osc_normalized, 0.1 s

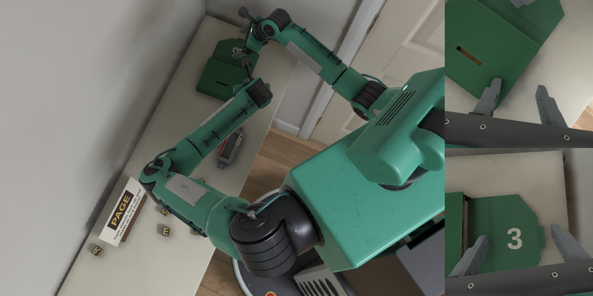R 701 -111 41, 41 34 -85, 68 -74 3, 90. L 536 -36 45, 43 -17 -89, -43 -90 -4, 51. Base. Camera 32 366 1419, 26 -16 -95, -52 -85 0

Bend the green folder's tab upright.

[0.009, -0.008, -0.040, 0.006, -0.001, -0.043, -0.64, 0.000, 0.000, 0.000, 0.000, 0.000, 0.000, 0.08, 0.000, 0.000, 0.000]
